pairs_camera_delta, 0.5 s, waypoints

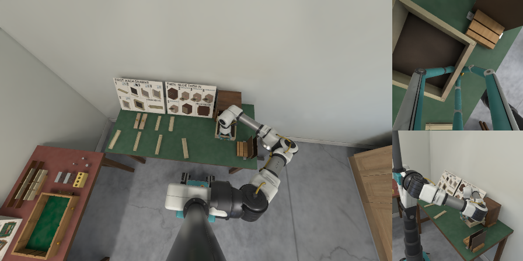R 228 60 1142, 15 47 87, -19 88 -44, 6, tips 0 -14 198, 8 4 197, -5 4 199. Base. Camera 1181, 0 -40 -92

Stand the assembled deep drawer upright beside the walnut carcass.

position x=+1 y=-11 z=+5 rotation rx=+0.0 ry=+0.6 rz=+0.3 grip=+51 thumb thumb_x=-1 thumb_y=+37 thumb_z=-17 index index_x=-30 index_y=-26 index_z=-20 middle middle_x=+41 middle_y=-37 middle_z=-34 | base forward=+0 left=+0 turn_left=+0.0
